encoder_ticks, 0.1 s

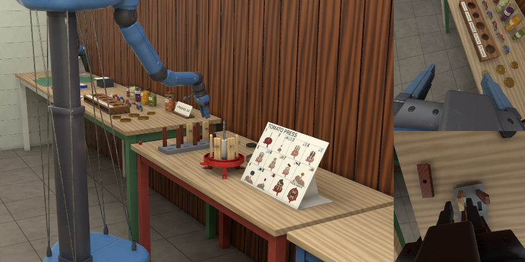R joints 5 30 53 -6 -70 22, 656 -284 927, 23 -11 -97, -43 -90 0, 28. L joints 38 8 129 0 -95 0, 460 512 1196, 53 41 -74, 62 -79 0, 94. Torso joints 845. Base. Camera -2069 -2100 1673, 80 55 -25, 57 -82 0
2101,2392,2655,1983,1256,2299,28,2479,2141,3511,2046,970,2047,94,845,0,0,2048

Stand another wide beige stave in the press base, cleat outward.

2102,2404,2606,1982,1293,2302,28,2479,2141,3511,2046,970,2048,94,845,0,0,2048
